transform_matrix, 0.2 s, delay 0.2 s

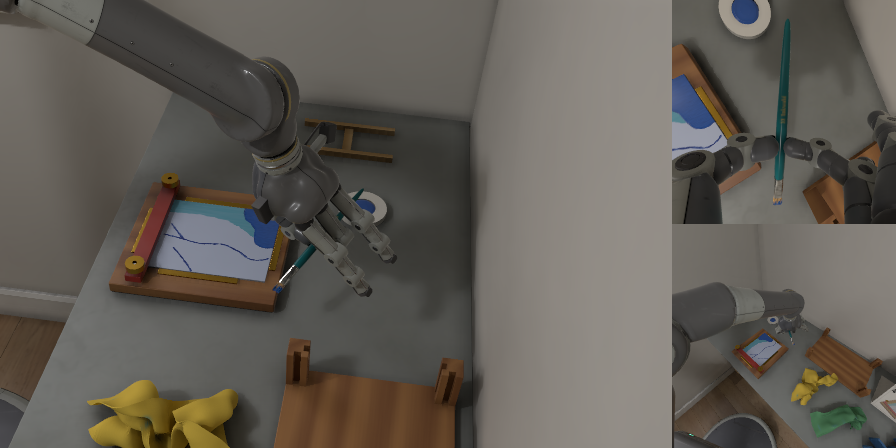R 732 -119 106, 32 0 -95, 55 -82 18, 4, tips 0 -18 158, 30 100 174, 0 10 160, -30 100 174. Base. Camera 474 -864 905, 26 67 -69, 95 -30 6
matrix: 0.774 0.546 0.321 0.732 0.575 -0.818 0.004 -0.119 0.265 0.182 -0.947 0.106; gripper: 0.004; thumb: 0.000 -0.018 0.158; index: 0.030 0.100 0.174; middle: 0.000 0.010 0.160; ring: -0.030 0.100 0.174
base: 0.000 0.000 0.000

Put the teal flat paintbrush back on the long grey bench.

matrix: 0.573 0.816 0.080 0.740 0.818 -0.575 0.001 -0.140 0.046 0.065 -0.997 0.085; gripper: 0.000; thumb: 0.000 -0.014 0.156; middle: 0.000 0.005 0.158
